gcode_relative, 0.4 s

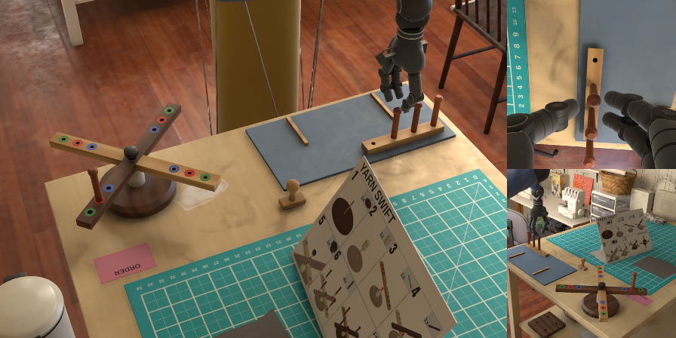R 753 230 1057, 1 0 -100, -97 -25 0, 30, tips 0 -27 176, 15 26 178, -15 26 178. Base. Camera 2104 -316 2163, -72 9 -69, 15 99 -2

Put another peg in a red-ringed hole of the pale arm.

G91 G1 X0.7 Y0.3 Z-27.3 A0.0 B0.0 C0.0 S14.7
M100 (thumb) 0.0 11.3 0.0
M100 (index) 0.0 -12.2 0.0
M100 (middle) 0.0 -12.7 0.0
